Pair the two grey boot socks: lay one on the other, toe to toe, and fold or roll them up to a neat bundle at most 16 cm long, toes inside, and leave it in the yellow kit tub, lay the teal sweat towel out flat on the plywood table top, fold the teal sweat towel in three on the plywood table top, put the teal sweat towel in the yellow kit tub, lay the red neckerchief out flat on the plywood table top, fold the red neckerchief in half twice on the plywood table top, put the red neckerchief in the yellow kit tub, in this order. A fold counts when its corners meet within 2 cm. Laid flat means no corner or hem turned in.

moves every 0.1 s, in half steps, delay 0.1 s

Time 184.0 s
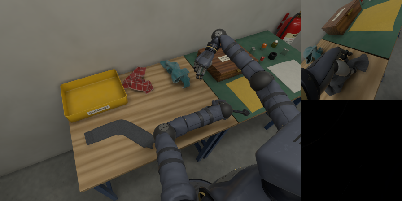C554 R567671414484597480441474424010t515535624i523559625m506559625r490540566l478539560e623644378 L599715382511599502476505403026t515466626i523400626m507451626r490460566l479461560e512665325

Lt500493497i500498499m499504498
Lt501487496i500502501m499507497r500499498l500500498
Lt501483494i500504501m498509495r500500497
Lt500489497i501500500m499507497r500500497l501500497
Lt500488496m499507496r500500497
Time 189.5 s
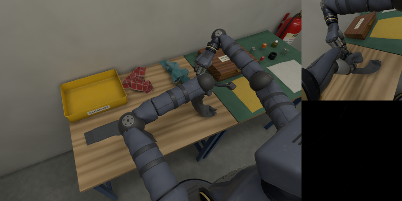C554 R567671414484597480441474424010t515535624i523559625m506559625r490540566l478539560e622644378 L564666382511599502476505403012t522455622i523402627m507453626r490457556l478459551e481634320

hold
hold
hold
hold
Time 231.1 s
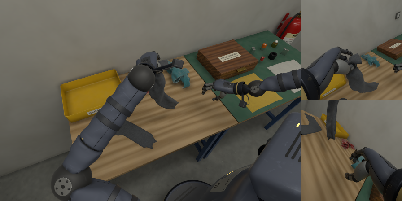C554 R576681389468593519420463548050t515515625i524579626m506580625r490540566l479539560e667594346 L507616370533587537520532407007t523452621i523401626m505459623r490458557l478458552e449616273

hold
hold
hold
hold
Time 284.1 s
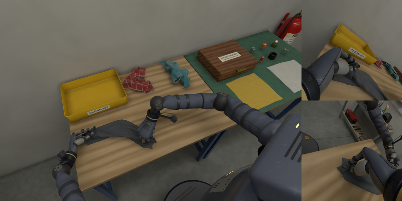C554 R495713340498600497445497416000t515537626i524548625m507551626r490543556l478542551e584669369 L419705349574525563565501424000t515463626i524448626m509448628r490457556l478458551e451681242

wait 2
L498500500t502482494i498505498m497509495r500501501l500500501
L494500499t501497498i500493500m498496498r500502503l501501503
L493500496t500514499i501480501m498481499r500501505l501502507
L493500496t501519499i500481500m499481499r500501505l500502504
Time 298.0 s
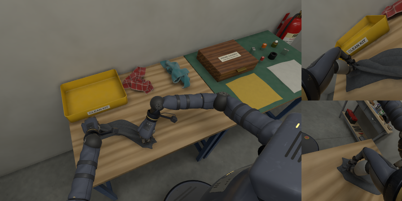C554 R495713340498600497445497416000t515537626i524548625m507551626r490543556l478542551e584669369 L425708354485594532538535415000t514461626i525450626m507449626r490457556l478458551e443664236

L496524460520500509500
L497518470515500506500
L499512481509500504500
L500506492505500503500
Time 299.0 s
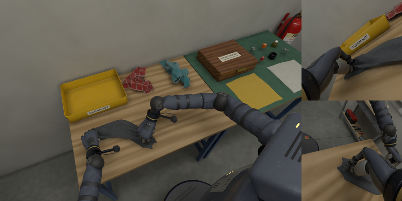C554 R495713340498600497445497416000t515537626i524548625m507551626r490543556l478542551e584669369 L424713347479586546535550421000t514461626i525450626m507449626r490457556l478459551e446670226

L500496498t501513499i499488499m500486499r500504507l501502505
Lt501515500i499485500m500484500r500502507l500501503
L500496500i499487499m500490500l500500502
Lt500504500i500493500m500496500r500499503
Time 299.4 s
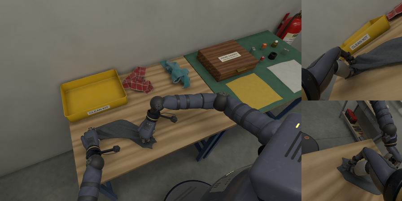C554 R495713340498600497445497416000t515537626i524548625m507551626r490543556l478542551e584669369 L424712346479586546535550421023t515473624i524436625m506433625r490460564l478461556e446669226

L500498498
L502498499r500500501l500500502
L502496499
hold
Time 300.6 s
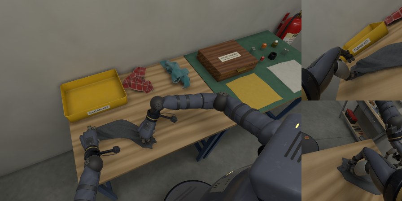C554 R495713340498600497445497416000t515537626i524548625m507551626r490543556l478542551e584669369 L428702341482588544531548418038t515479624i524427625m506426625r490460566l479461559e443658219

L552470458487528495500
L554472458485530494500
L549476461486528497500
L538482471490522498500
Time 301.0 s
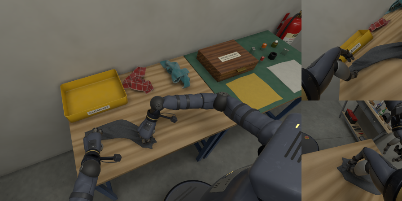C554 R495713340498600497445497416000t515537626i524548625m507551626r490543556l478542551e584669369 L439696332493592538515539409040t515481624i524426625m506425625r490460566l479461559e443648212

L525488482492514498500
L513494491494508499500
hold
hold
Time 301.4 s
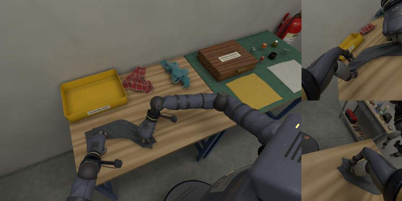C554 R495713340498600497445497416000t515537626i524548625m507551626r490543556l478542551e584669369 L444694328497594534507534406040t515481624i524426625m506425625r490460566l479461559e443645210

hold
L489496510498504500500t500505500i500496500m500496500
L476494523492508500500t500513500i500487500m500487500
L459496541485514502500t500514500i500486500m500486500
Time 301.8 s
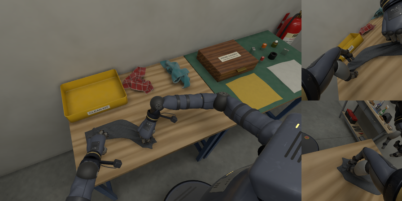C554 R495713340498600498445497416000t515537626i524548625m507551626r490543556l478542551e584669369 L442693329498594533505533406046t515483624i524423625m506423625r490460566l479461559e442646213

L447498555479522503500
L439506563477526502500e484506603
L436514564477528502500
L439524561476526504500
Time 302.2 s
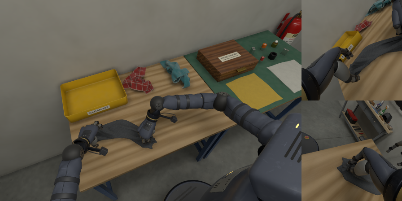C554 R495713340498600498445497416000t515537626i524548625m507551626r490543556l478542551e584669369 L431694341501598518489518402070t515495624i524411625m506411625r490460566l479461559e439648234

L447532555478524505500
L461530540484518504500
L473522524489512503500
L485510509
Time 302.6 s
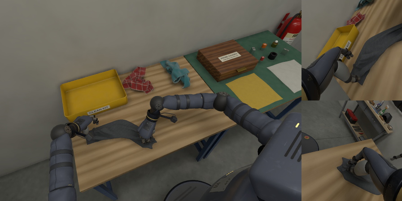C554 R495713340498600497445497416000t515537626i524548625m507551626r490543556l478542551e584669369 L421701350501600503473504404070t515496624i524411625m506411625r490460566l479461559e441650254

hold
hold
L498500500
hold
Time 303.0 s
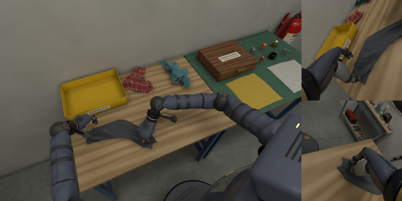C554 R495713340498600498445497416000t515537626i524548625m507551626r490543556l478542551e584669369 L420701351500600502472502404070t515496624i524411625m506411625r490460566l479461559e441650255

hold
L502506500
L500516500
L500528500
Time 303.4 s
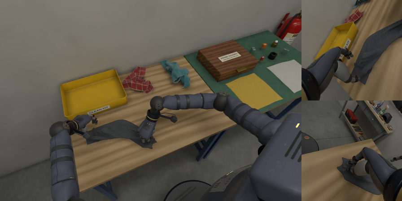C554 R495713340498600497445497416000t515537626i524548625m507551626r490543556l478542551e584669369 L420702351500600502472502404070t515496624i524411625m506411625r490460566l479461559e442651256

L500536500
L502540500
L500538500
L500530500
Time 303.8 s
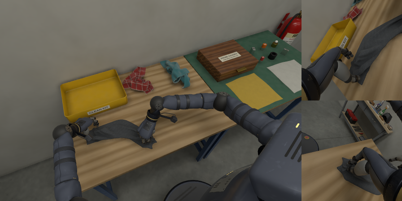C554 R495713340498600497445497416000t515537626i524548625m507551626r490543556l478542551e584669369 L420710351500600502472502404070t515496624i524411625m506411625r490460566l479461559e443655257

L500520498
L500510500
L500504500
hold
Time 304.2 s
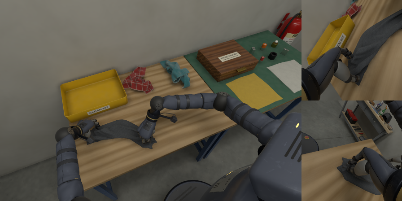C554 R495713340498600497445497416000t515537626i524548625m507551626r490543556l478542551e584669369 L419714351500600502472502404070t515496624i524411625m506411625r490460566l479461559e443656257

Lt500495500i500505500m500504500
Lt500494500i500506500m500505500
Lt500494500i500506500m500505500
Lt500495500i500506500m500505500
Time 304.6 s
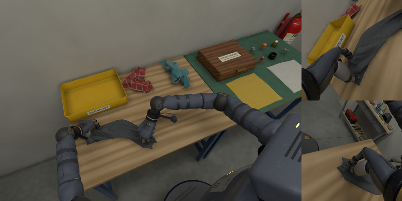C554 R495713340498600497445497416000t515537626i524548625m507551626r490543556l478542551e584669369 L420714351500600502472502404060t515490624i524416625m506415625r490460566l479461559e443656257

Lt500495500i500505500m500505500
Li500505500m500505500
Lt500496500i500505500m500505500
Lt500496500i500505500m500505500
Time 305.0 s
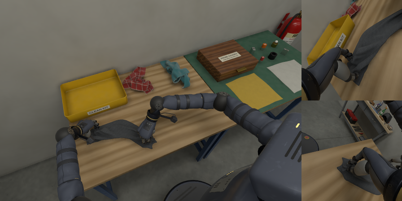C554 R495713340498600497445497416000t515537626i524548625m507551626r490543556l478542551e584669369 L420714351500600502472502404048t515485624i524423625m506421625r490460566l479461559e443656257

Lt500496500i500505500m500505500
Lt500496500i500504500m500504500
Lt500496500i500504500m500504500
Lt500496500i500504500m500504500
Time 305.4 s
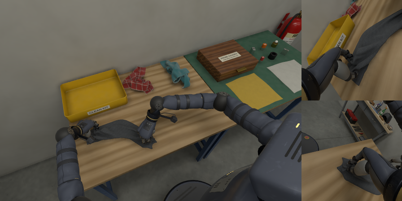C554 R495713340498600497445497416000t515537626i524548625m507551626r490543556l478542551e584669369 L420714351500600502472502404038t515481624i524429625m506427625r490460566l479461559e443656257

Lt500496500i500504500m500504500
Lt499496500i500504500m500504500
Lt499496500i500504500m500504500
Lt500496500i500504500m500504500
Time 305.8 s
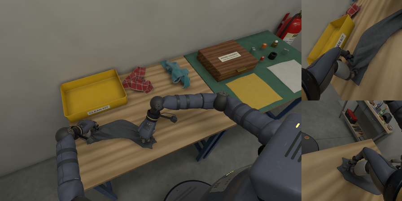C554 R495713340498600497445497416000t515537626i524548625m507551626r490543556l478542551e584669369 L420714351500600502472502404028t515476624i524434625m506432625r490460566l479461559e443656257

Lt500495500i500504500m500504500
Lt500495500i500505500m500504500
Lt500495500i500505500m500504500
Lt500496500i500505500m500505500
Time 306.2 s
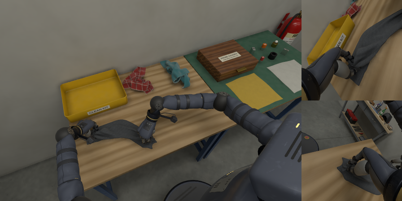C554 R495713340498600497445497416000t515537626i524548625m507551626r490543556l478542551e584669369 L420714351500600502472502404017t515470624i524439625m506437625r490460566l479461559e443656257

Lt500495500i500505500m500505500
Lt500495500i500505500m500505500
Lt500495500i500506500m500505500
Lt500495500i500506500m500505500
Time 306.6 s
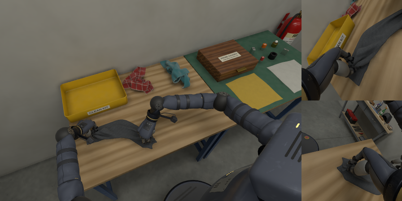C554 R495713340498600497445497416000t515537626i524548625m507551626r490543556l478542551e584669369 L420714351500600502472502404006t515465625i524445626m506443625r490460566l479461559e443656257

Lt500494500i500507499m500505500
Lt500493500i499507499m500505500
Lt500493499m500506499
Lt500496498m500507499
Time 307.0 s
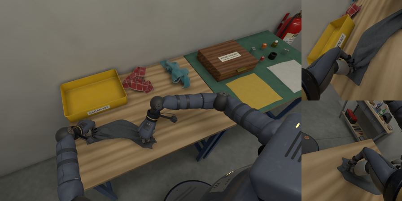C554 R495713340498600497445497416000t515537626i524548625m507551626r490543556l478542551e584669369 L420714351500600502472502404002t515465626i525449626m507447627r490460566l479461559e443656257

Lt501489497m499504498
Lt501483495i498506498m499506496r500500498l500500498
Lt502477493i497508497m499507495r500500497
Lt502477493r500500497l501500497
Lm499508496r500500497
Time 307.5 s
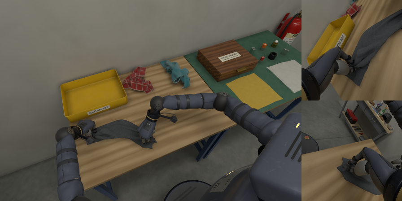C554 R495713340498600497445497416000t515537626i524548625m507551626r490543556l478542551e584669369 L420714351500600502472502404001t514464626i524450626m507448626r490460563l479461557e443656257

Lr500500497l501500498
Li498510496r500500497l500500498
Lr500500497l500500498
Li497510496r500500497l500500498
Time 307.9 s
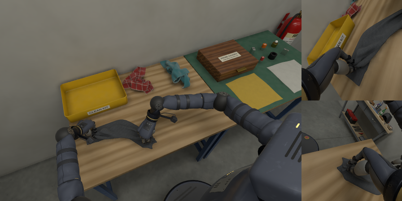C554 R495713340498600497445497416000t515537626i524548625m507551626r490543556l478542551e584669369 L420714351500600502472502404000t515464626i526449626m507447626r490460560l479461554e443656257

Ll500499498
Lr500499498l500499498
hold
L500502500l500499499
Lr499499499
Ll500499499
Lr499499499
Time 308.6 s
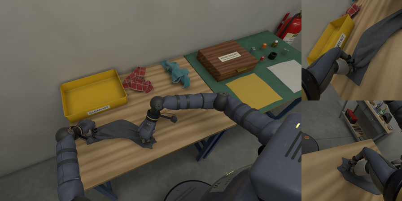C554 R495713340498600497445497416000t515537626i524548625m507551626r490543556l478542551e584669369 L420714351500600502472502404000t515463626i525449626m507447626r490458556l478458551e443656257

Lr500498499
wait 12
L500502500
hold
hold
hold
R501490502 L501490502500496500500e497490497
R500478506 L502474507502488499500e492480492
R501460513 L501454513504480499500
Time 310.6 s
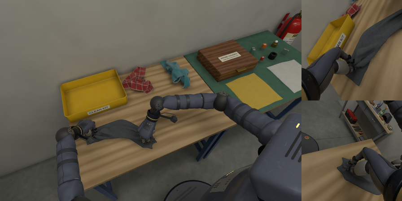C554 R495712340498600497445497416000t515537626i524548625m507551626r490543556l478542551e584668370 L420713351500600502474502403000t515463626i525449626m507447626r490457556l478458551e442654256

R503448519 L500438516504472499500
R504442524 L501434521502468499500
R503440528 L500438525502466500500
R502446532 L496446530502464500500
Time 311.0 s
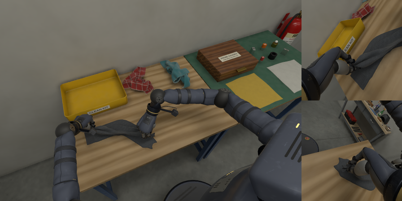C554 R495701345498600498445497416000t515537626i524548625m507551626r490543556l478542551e584662372 L420700355500600505495505400000t514463626i525449626m507447626r490457556l478458551e441648254

R504450534 L496452532502464500500
R503454536 L495456534500464500500
R505456538 L497458536500464500500
R504464542e504472507 L500466541500468500500
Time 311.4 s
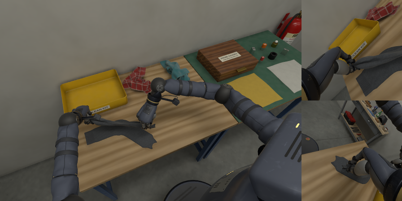C554 R496690352498600497445497416000t515537626i524548625m507551626r490543556l478542551e584657374 L418690362499600505521505402000t514463626i525449626m507447626r490457556l478458551e441642259

R506474543 L502474542500472500500
R503484536 L503484536500478500500e512478534
R502490525 L502490525500486502500e510484525
L501494511
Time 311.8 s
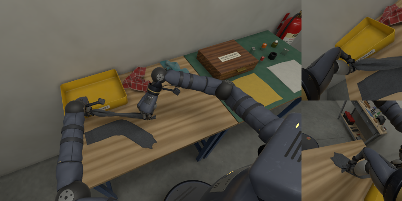C554 R497686360498600497445497416000t515537626i524548625m507551626r490543556l478542551e584653375 L419686370498600505539505408000t513463626i525449626m507447626r490457556l478458551e444638267

L501498502500498500500
hold
hold
hold
